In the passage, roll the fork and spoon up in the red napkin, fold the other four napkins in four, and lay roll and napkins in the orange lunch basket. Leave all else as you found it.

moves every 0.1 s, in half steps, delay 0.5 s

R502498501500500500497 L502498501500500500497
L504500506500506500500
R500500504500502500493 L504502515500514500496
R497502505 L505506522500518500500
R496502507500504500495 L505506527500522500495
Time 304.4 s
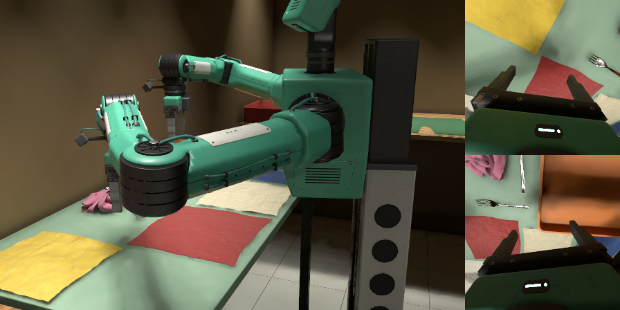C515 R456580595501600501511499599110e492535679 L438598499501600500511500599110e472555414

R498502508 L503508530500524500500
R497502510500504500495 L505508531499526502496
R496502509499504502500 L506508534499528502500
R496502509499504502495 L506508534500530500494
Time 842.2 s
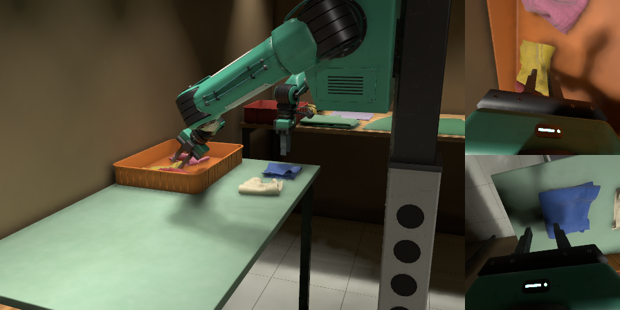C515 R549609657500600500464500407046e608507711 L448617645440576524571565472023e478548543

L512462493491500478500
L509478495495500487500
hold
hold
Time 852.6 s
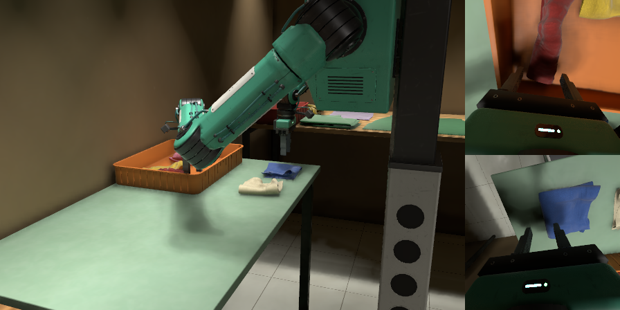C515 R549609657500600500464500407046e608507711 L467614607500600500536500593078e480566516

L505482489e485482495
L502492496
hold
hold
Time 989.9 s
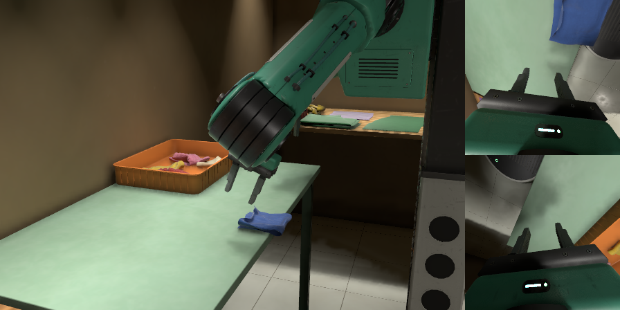C515 R547585621500600500406500466053e613526686 L507597506465593513586537464054e509535408

R514498534500492500500 L556536527511500528500
R508500515 L546550525512500530500
R503498504 L540562522514500531500
L533566519513502529500
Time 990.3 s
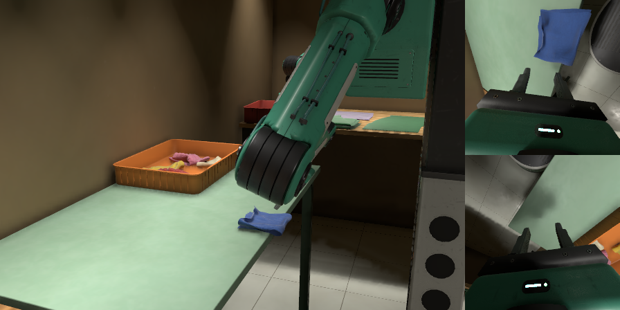C515 R555584641500600500413499451053e630507689 L523602514449584520578555469051e518553417

L526558515508502524500e527530531
L514534507505500513500
L506512501
hold
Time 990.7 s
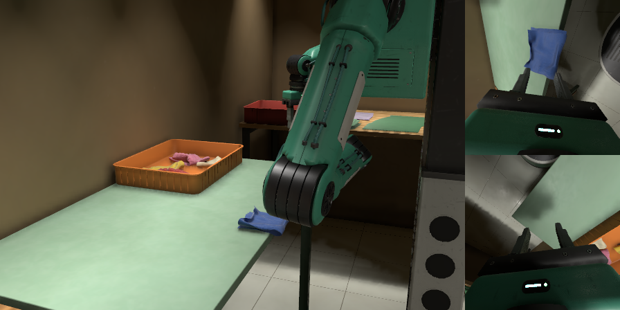C515 R558583649499600499417499445053e636499689 L535611520432569526564572475051e529566425

L499498497500500500500
L499498497
hold
hold
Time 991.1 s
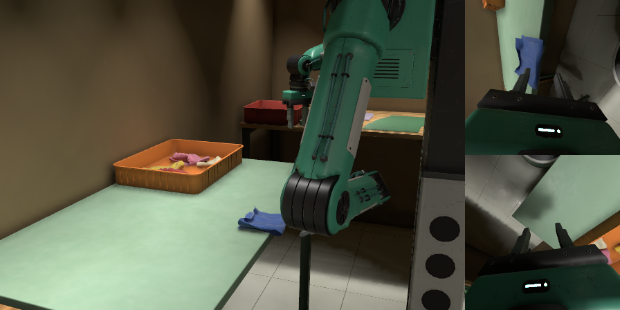C515 R558583649500600499417499445053e636499689 L541623523422554530551584480051e536572431

hold
R500498496 L500500496
L498500495
hold
R502498496
L502500496
hold
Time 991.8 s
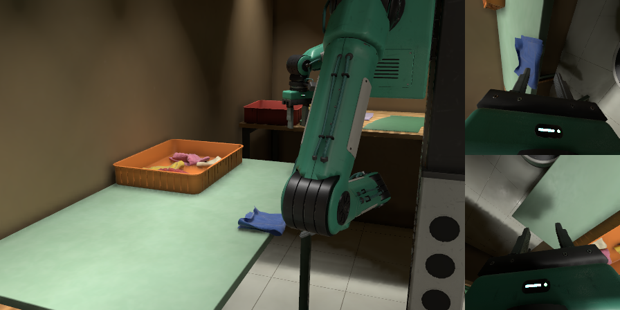C515 R558583649500600499417499445053e636499689 L541623523422555530551584480051e536572431

L498500499
L490502502
L484504505
L479506505
L476506508
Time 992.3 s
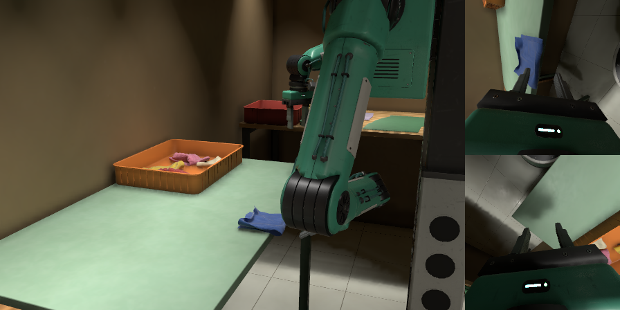C515 R558583649500600499417499445053e636499689 L540623523422555530551584480051e536572430

L476504508
L476500508
L474498507e479494505
L476498508
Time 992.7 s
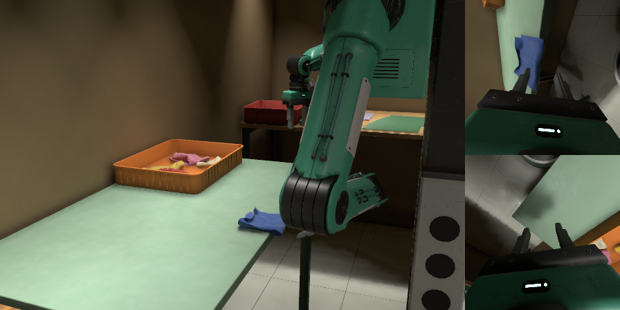C515 R558583649500600499417499445053e636499689 L538624524422555530551584480051e535572430

L481498506
L489496504502500501496
L496492500
L502492496500500500496
